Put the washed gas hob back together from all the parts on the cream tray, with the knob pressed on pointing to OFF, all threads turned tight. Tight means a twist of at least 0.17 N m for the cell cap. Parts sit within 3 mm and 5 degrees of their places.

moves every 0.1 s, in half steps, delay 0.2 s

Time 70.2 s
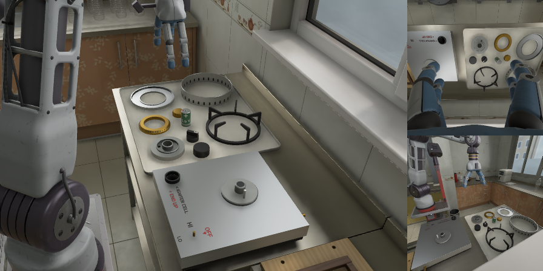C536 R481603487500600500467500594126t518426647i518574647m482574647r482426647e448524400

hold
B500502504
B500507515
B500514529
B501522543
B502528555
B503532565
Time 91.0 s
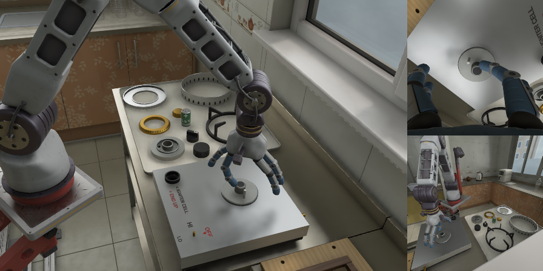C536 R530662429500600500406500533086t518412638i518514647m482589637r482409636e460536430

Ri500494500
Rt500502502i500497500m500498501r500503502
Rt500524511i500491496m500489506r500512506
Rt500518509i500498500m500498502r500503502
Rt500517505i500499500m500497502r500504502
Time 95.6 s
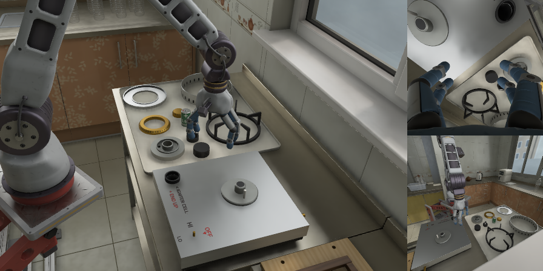C536 R508653468501600500407501536100t518442647i518557647m482557647r482443647e442527445

R440504609501504502500t500489499i500511499m500512499r500489499
R440506609500504500500t500489498i500511498m500511498r500489498
R441508611502504499500t500488497i500511497m500511497r500489497
R441510611503504500500t500488495i500512495m500511495r500489495
R441512608501504502500t500488493i500512493m500512493r500489493
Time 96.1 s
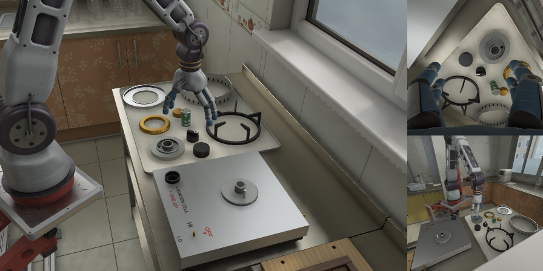C536 R491655497501600499408501540126t518424645i518575646m482575645r482425646e436527457

R441512608501504502500t500489492i500512492m500512492r500488492
R443512609501504502500t500490492i500512492m500512492r500488492
R441514611501504502500t500490492i500513492m500513492r500487492
R441514611503504500500t500490491i500513491m500513491r500487491
R441514608503504500500t500492493i500510493m500510493r500490493
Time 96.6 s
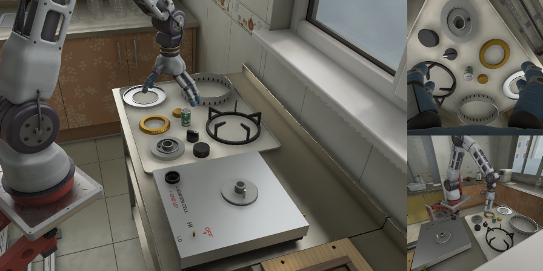C536 R475658527500600499410501544126t518407634i518592635m482592635r482408635e433531472

R441518608500504500500
R441520608500504500500
R441520608r500497498
R443524607501502502500
R445528603
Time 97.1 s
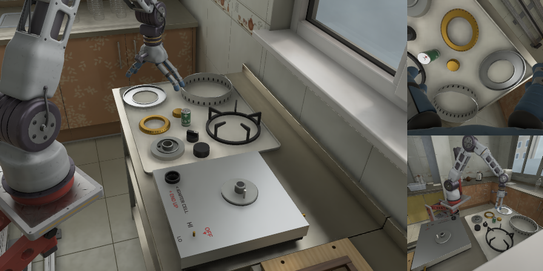C536 R458662556501600499412501547126t518399627i518602629m482601630r482399630e428539490

R455530580503502500500
R470528553
R486518528
hold
hold
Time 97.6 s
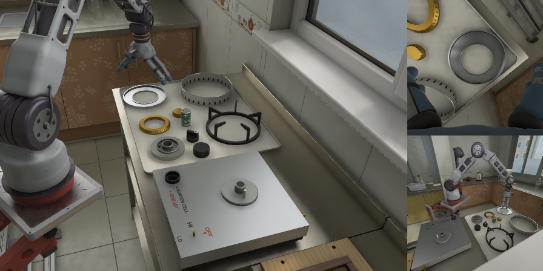C536 R447670574500600500412500548126t518399627i518602629m482601630r482397628e425549503

hold
hold
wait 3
R502500499
hold
hold
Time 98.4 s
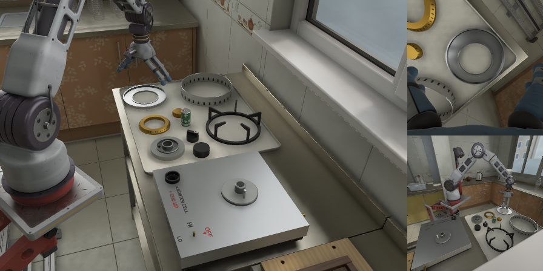C536 R447669574500600500412500548126t518399627i518602629m482601630r482397628e425549503

hold
R500518500
R500538500
R500556500
R500564500
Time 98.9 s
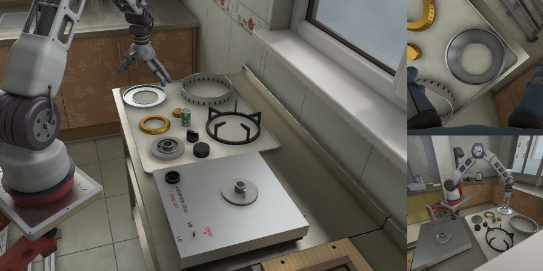C536 R448673574500600500412500548126t518399627i518602629m482601630r482397628e425550505

R500562500
R500552500
R500542500
R499532498
R500518500
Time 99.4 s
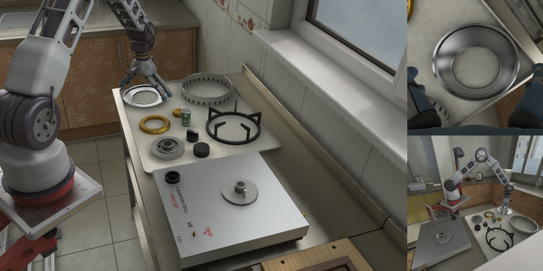C536 R448688574500600500412500548126t518399627i518602629m482601630r482397628e427558511

hold
R500500500
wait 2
Rt500502501i500498501m500498501r500502501
Rt500505504i500494504m500494504r500506504
hold
Rt500505505i500494503m500494503r500506503
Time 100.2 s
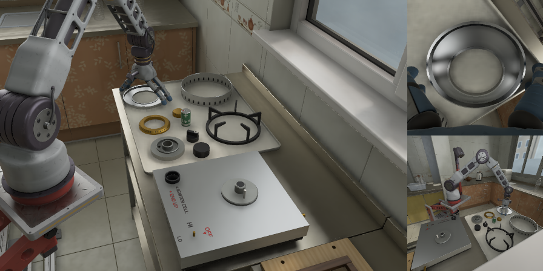C536 R447691574500600500412500548126t518401628i518599631m482598631r482400630e428559512

Rt500505504i500495503m500495503r500506503
Rt500505504i500495503m500495503r500505503
Rt500505504i500495504m500495504r500505504
Rt500504503m500500499r500505504
Rt500504503i500496503m500501499r500505503
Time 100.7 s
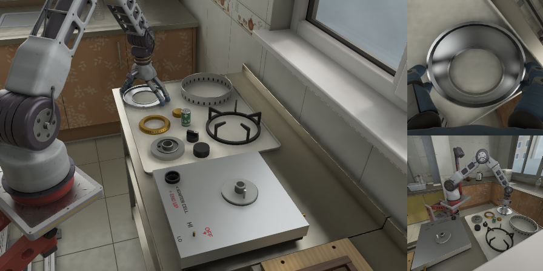C536 R447690574500600500412500548126t518409635i518592635m482592635r482408635e428559512

Rt500501500m500496502r500503501
Rt500506503i500487506m500487507r500511505
Rt500511506i500477510m500477511r500520509
Rt500516507i500471511m500473511r500527511
hold
Rm500476510
Rt500515507
hold
R500500500
R500486500
R502468499
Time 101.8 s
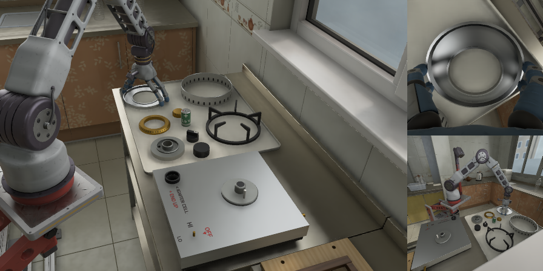C536 R447690574500600501412500548126t519412637i518588637m482589637r482412637e428559512

R502458499
R502462499
R500476500
hold
hold
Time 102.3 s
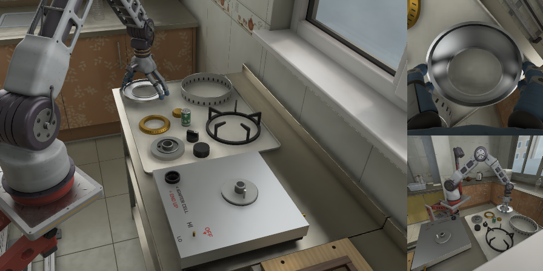C536 R448682574500600501412500548126t519412637i518588637m482589637r482412637e427554508

hold
R507480487
R517460469
R532450440t499516507m500477509r500527510
R546452415
R555454397
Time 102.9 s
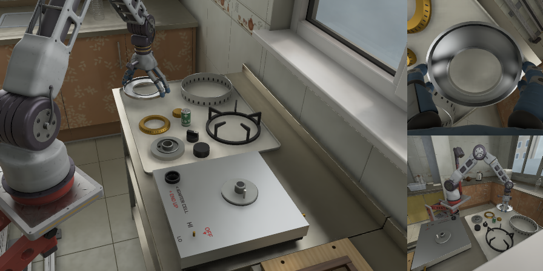C536 R450676570500600501412500548126t519412637i518588637m482589637r482412637e428548502

R557462393
R560470391
R560472391
R559476389
R559478389m500478509
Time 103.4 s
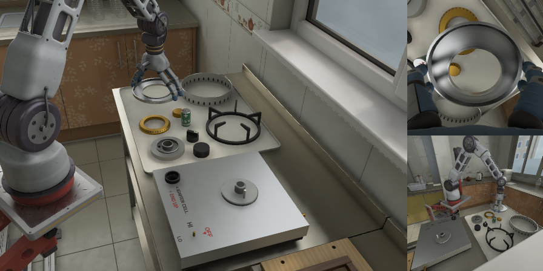C536 R466666542500600501412500548126t518412637i518588637m482589637r482412637e433536482

R559480389
R559480389
R559482389
R562484390
R562486390
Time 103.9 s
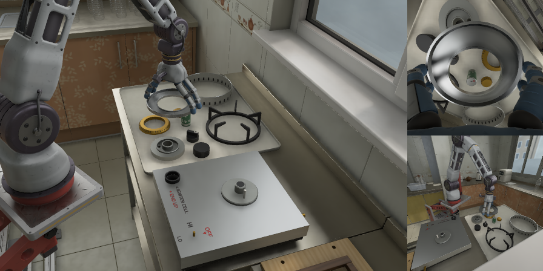C536 R483661512500600501412500548126t518412637i518588637m482589637r482412637e437529464

R560488388
R560488388
R560490388m500479509r500528511
R562490390
R562492390
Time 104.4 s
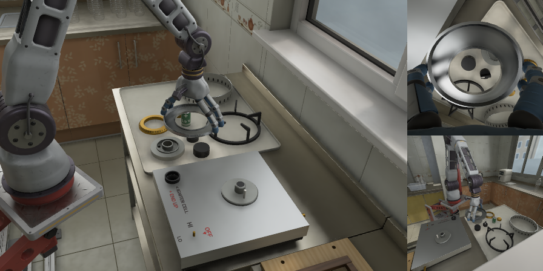C536 R500657482500600501412499548126t518412637i518588637m482589637r482412637e441527450

R562494390
R562496390
R563498389
R562502390
R558506395
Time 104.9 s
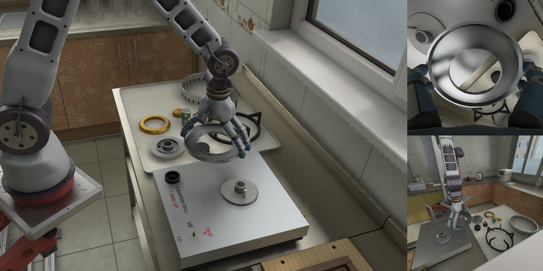C536 R517656452500600501412500548126t518412637i518588637m482589637r482412637e449529438

R551512405
R534524436
R518530468m500480509
R507522490
hold
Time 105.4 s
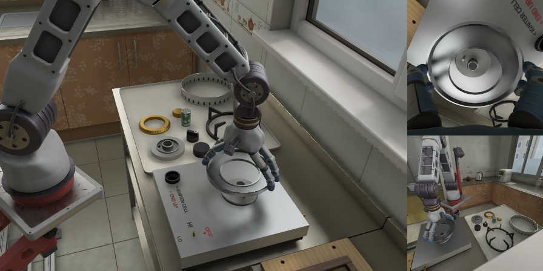C536 R530660429500600500412500548126t518412637i518588637m482589637r482412637e459535430

hold
hold
hold
R500516503
R499534506
R499546508t500517508i500472511m500481509
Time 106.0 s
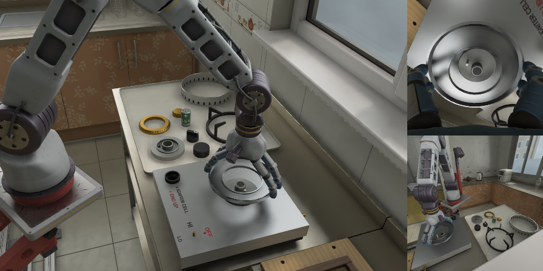C536 R530662429500600500412500548126t518412637i518588637m482589637r482412637e461536430

R498546507
R498536504
R498524501
R501512502
hold
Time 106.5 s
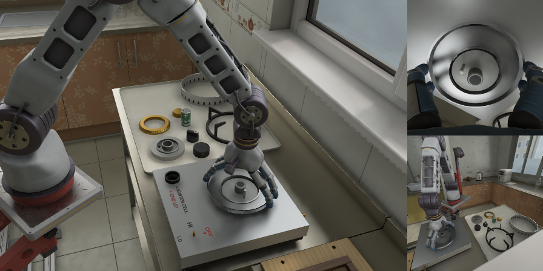C536 R530673430500600500412500548126t519413638i518589637m482590636r482413638e466540430

R500500500
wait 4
R499500498t500515506i500470511m500479509r500526510
hold
hold
hold
R500502500t500508504i500485507m500490505r500513506
Rt500500501i500501500m500501500r500501500
Rt500499500r500499500
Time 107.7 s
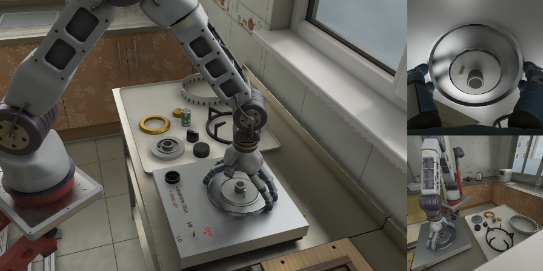C536 R530674430500600500412500548126t519411637i518591636m482592635r482411637e467540430

Rt500500499i500501499m500501499r500500499
Rt500500499r500499500
Rt500499499i500500499m500501499r500499499
Rt500495496i500505497m500505497r500494497
Rt500490491i500511493m500510494r500490494
Rt500490491i500511493r500489493
Rt500493494i500507495
Rt500497498r500496497
hold
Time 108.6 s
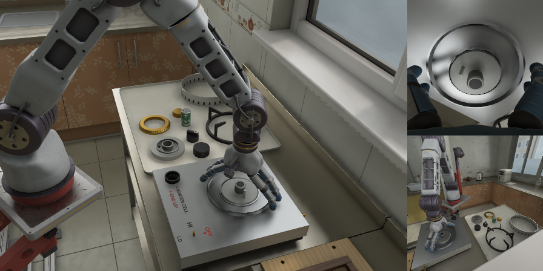C536 R530674430500600500412500548126t519401628i518602629m482601629r482400630e467540430

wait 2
R500470500t500502502i500498501m500498501r500502501
R498440501500502500500t500506505i500494504m500494504r500506504
R495422506500510500500t500509508i500491506m500491506r500510506
R488422517500522500500t500511509i500489507m500489507r500511507
R466436541500544500500t500511509i500488508m500488508r500512508
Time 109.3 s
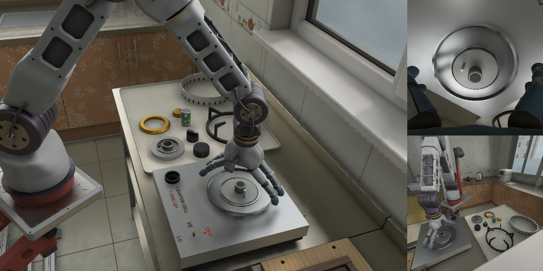C536 R529666430500600500413500549126t519403630i518598631m482598631r482402631e460536431

R447458566501566502500t500512508i500490507m500490507r500511508
R437480579501582502500t500511507i500490506m500490506r500511507
R434494581498592501500t500511506i500490506m500490506r500511506
R435506580498600501500t500508504i500489506m500489506r500511505
R437510576501602502500t500507503i500489505m500489505r500511504
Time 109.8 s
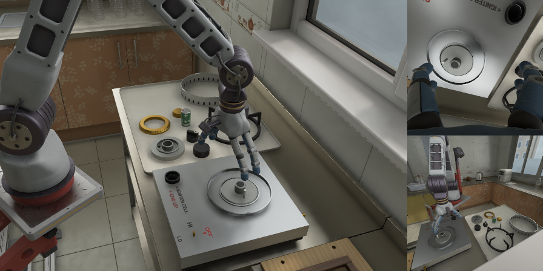C536 R517653445501600500452500588126t519420643i518583641m482583641r482418642e445527437

R439514572503602500500t500505501i500489503m500489503r500509502
R442516572500604500500t500505500r500508501
R444518571500602500500t500504500i500495500m500495500
R444522571500600500500t500499500i500497501m500497501r500504501
R441526571503598500500t500497500i500500499m500501500r500501500
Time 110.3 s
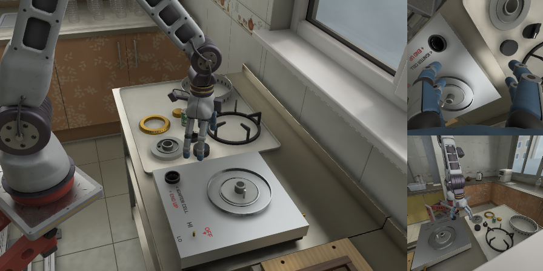C536 R500657465500600499543501590121t519431647i518568647m482568647r482433647e438525445

R439530575503598500500t500501500i500499500m500499500
R437536576500594500500t500505501i500494501m500494501r500507501
R435544580500588500500t500501500i500500499m500501499r500499500
R449544565501566502500t500501500i500499500m500501500r500499500
R466540541503540500500t500501499i500503499m500502499r500496499
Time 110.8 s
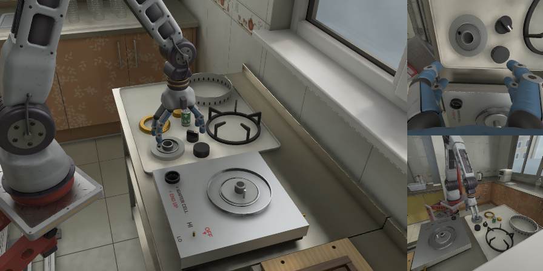C536 R483665485501600499597500523115t519433647i518564647m482564648r482437647e436526456

R485528519503518500500
Ri500501500
R498502501
R500498500500500500500
R500500500
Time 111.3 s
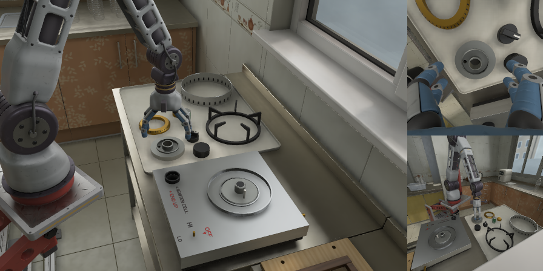C536 R477672493500600500600500497116t519434646i518566647m482566647r482434646e438529461

hold
hold
hold
R501520502500504500500
R501542502500508500500
R501554502500508500500
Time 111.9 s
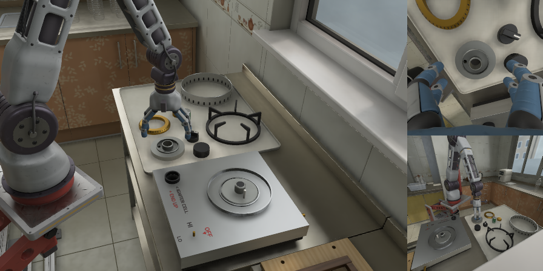C536 R477673493500600500600500497116t519434646i518566647m482566647r482434646e440530462

R500552503500506500500
R500546503
R500534500
R502520499
hold
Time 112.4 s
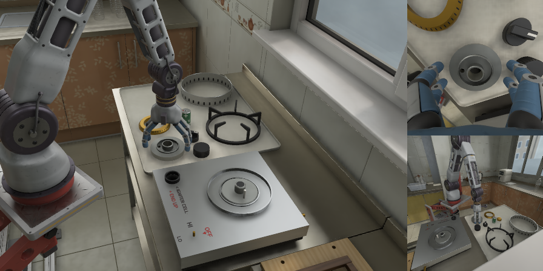C536 R477686493500600500600500491116t519434646i518566647m482566647r482434646e448537470

R500500500
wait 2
Rt500502500i500498500m500499500r500502500
Rt500505500i500495500m500495500r500506500
hold
Rt500504500i500495500m500495500r500505500
